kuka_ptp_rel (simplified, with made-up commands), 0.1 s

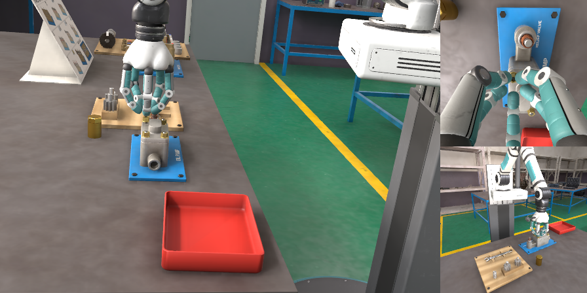R joints -12 42 102 0 36 -127, 585 118 109, 0 0 -100, -76 65 0, 20, tips 0 -18 146, 17 -5 146, 10 15 146, -11 14 146, -17 -5 146. Torso joints 715. Camera 346 1198 441, 6 -94 -35, -99 -10 9

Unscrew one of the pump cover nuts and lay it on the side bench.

PTP_REL {A1 0.00, A2 -0.07, A3 -0.03, A4 -0.01, A5 0.13, A6 11.16}
GRIP(20.9)
SET_little({little_x 0.3, little_y 0.7, little_z 0.9})
